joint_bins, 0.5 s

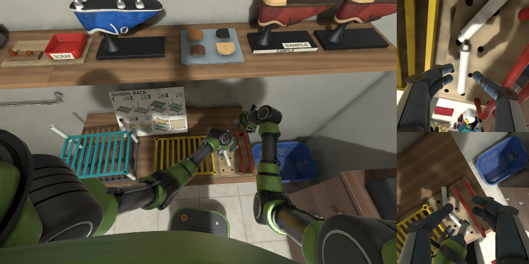R joints -1 10 93 35 -80 101, 598 -162 199, 23 -7 -97, -25 -97 1, 35, tips 0 -26 146, 12 25 146, -12 25 146. L joints -32 15 67 28 -50 134, 499 -94 71, -1 0 -100, 39 -92 0, 35, tips 0 26 145, 12 -25 146, -12 -25 146. Torso joints 816. Base. Camera 99 9 984, 48 7 -87, 15 -99 0

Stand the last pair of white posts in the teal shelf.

128 128 128 128 128 128 71 128 128 128 128 128 128 128 128 128 128 133 105 136 144 116 27 128 119 128 128 137 128 128 138 128 128 128 128 128
